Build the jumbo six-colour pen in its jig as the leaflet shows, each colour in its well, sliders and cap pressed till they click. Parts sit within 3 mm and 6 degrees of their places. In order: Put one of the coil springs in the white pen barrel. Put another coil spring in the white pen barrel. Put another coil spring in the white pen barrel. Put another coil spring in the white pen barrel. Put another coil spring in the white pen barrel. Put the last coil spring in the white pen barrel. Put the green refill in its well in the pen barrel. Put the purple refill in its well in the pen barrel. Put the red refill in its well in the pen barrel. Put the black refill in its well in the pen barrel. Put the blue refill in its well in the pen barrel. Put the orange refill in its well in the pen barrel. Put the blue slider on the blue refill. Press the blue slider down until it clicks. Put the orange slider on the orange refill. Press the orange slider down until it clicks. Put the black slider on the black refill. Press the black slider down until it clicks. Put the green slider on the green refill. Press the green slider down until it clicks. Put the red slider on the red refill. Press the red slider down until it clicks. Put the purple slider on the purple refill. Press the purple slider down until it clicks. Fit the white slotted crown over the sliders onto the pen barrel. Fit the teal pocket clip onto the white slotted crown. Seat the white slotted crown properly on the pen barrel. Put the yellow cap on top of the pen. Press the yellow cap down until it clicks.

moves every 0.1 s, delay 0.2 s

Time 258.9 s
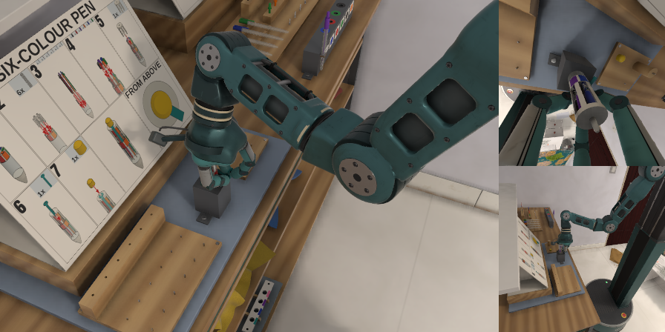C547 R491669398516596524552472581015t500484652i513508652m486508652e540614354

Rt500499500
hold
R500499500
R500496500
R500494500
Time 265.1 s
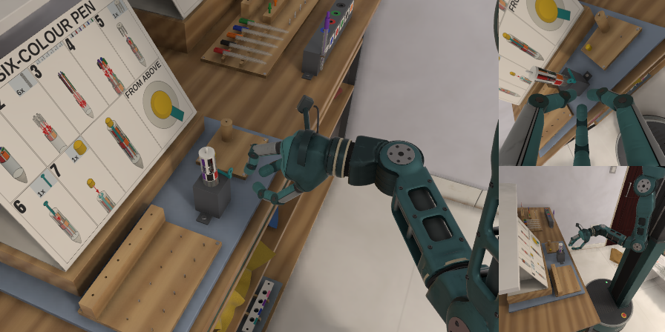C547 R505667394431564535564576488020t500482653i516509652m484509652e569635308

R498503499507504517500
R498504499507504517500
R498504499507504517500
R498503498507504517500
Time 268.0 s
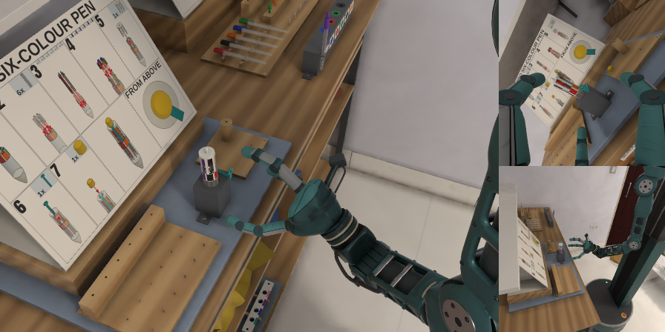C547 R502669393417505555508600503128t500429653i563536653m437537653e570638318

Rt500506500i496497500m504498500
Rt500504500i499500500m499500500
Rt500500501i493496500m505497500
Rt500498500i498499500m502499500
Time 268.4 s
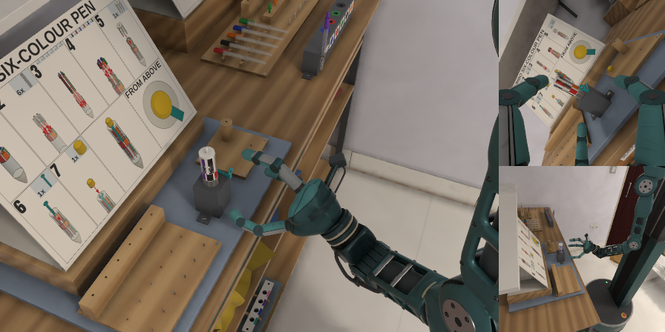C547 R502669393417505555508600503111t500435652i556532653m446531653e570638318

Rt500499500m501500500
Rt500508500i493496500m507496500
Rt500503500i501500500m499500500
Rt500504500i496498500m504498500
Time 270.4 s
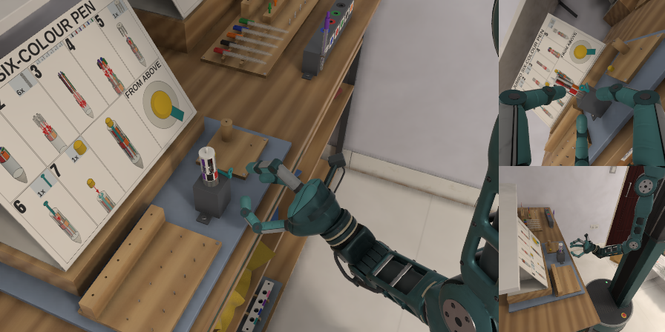C547 R502669393417505555508600503049t500465642i527516639m473516639e570638318

R495501502t500504499i495497500m505497499
R496500502501500501500t500503500i496497500m505497500
Rt500504500i496498500m504498500
R499500501500500500500t500506500m504498500
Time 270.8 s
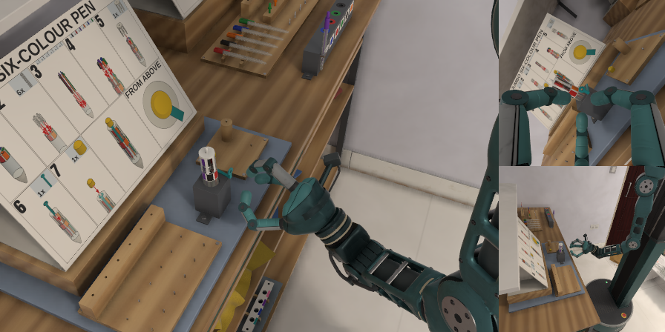C547 R500669394417505556508600503031t500474636i519511637m480511636e570638320

R500500500
Rt500504500
Rt500500499i497498498m503499498
R498500502t500501500i499500500m501500500
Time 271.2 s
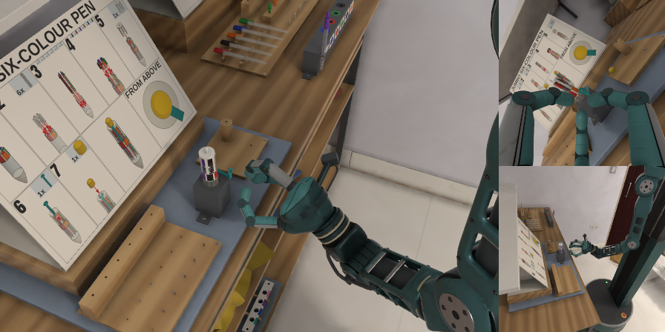C547 R499669395417504556508600503022t500480636i516509637m484509636e570638321

R495500503t500501499i497498498m503498498
R494501505t500504498i495497497m505497497
R493501505t500501501i501501501m499501501
R492500505t500500501
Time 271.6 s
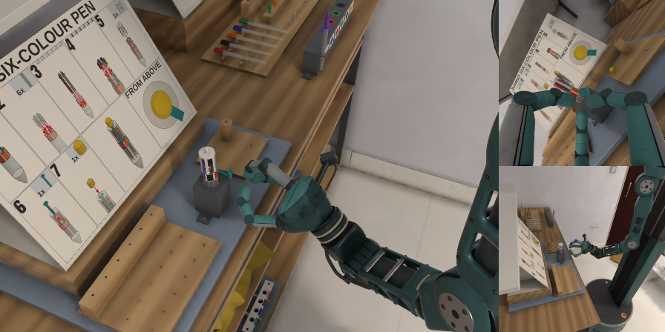C547 R498669395417504556508600503017t500481636i514508636m486508635e569638322

R493500505
R494500505i502501501
R495500504
hold
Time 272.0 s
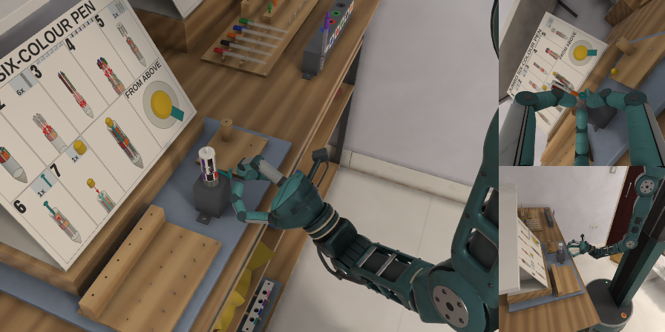C547 R495670397417504556508600503018t500482636i515509636m485508636e568639325

hold
hold
hold
hold
hold
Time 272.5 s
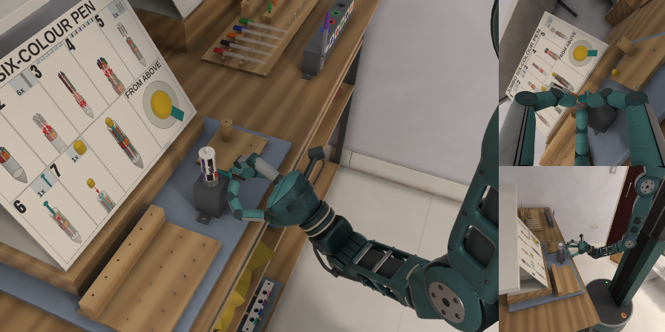C547 R494670398417504556508600503019t500482636i515509637m485509636e568639326

hold
R498500501
R497500503500499500500
R496500503500498500500
R497500503
R497500502
R497499502
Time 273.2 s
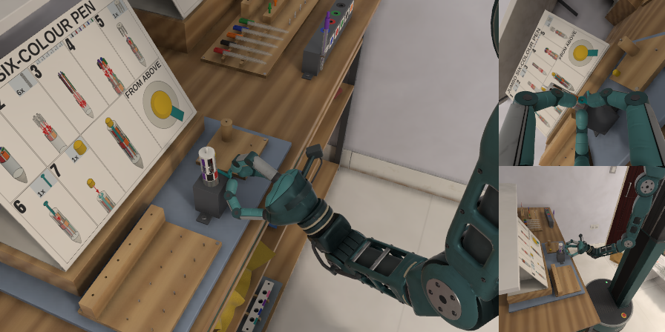C547 R493670399416505555508600503019t500482636i515509637m485509636e567639327

R497499502
R498500502
hold
R499500500
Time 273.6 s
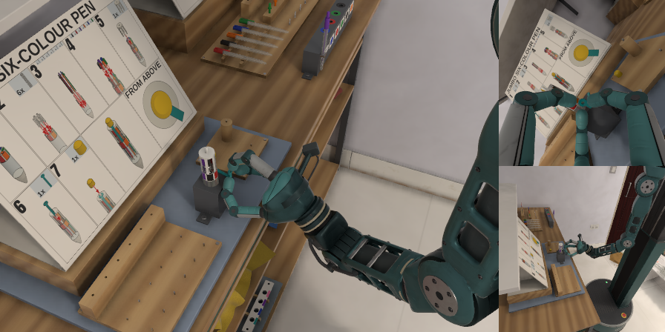C547 R492669400416504555508600504019t500482636i515509637m485509636e566639328

Rt500503500i497498500m502499500
Rt500505500i495497500m504498500
Rt500505500m504497500
Rt500504500i495497500m504497500
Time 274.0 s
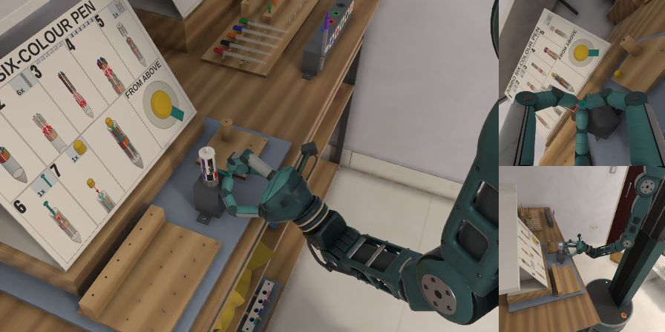C547 R491670400416504555508600504015t500484636i513508637m486508637e566639329

Rt500504500i495497500m504497500
Rt500504500i495497500m504497500
Rt500501499i497498497m502499498
Rt500502497i495497494m505497495
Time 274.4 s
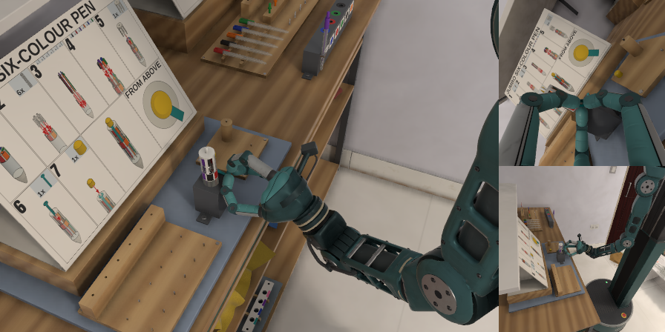C547 R491670400416504555508600504008t500488637i510506638m489506638e566639329

hold
hold
Ri495497496
hold
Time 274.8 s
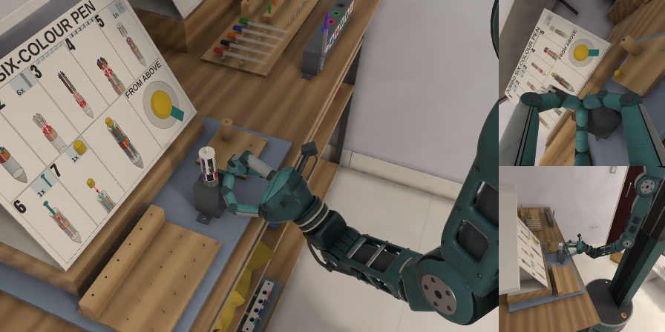C547 R491670400416504555508600504008t500488636i510506637m489506637e566639329

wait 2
R500499500
R500498500
R500497500
R500497500
hold
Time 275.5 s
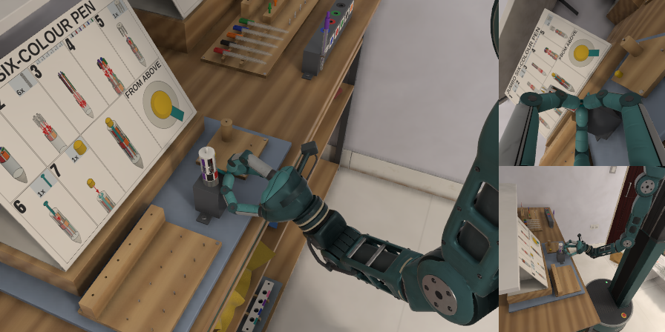C547 R491669400416505555508600504008t500488636i510506637m489506637e566639328

hold
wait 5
R503497500
R506495499
R506494499499499497500
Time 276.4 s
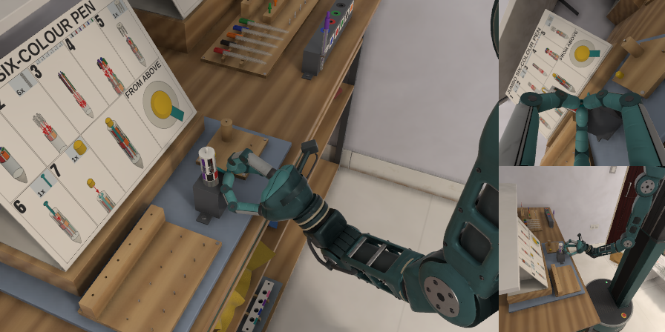C547 R491668400416504555508600504008t500488636i510506637m489506637e567639328

R504493499498497494500
R503492499497495489500
R501493499497494485500
R501493499496494484500
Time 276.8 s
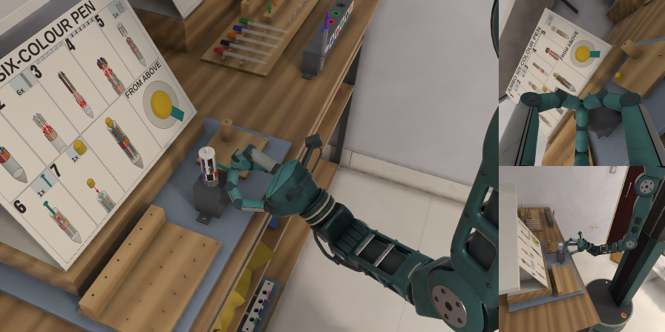C547 R493666400416509553512599502008t500488636i510506637m489506637e569639323

R501492499496494484500
R500492499496494483500
R499493500496494483500
R499493499496494483500
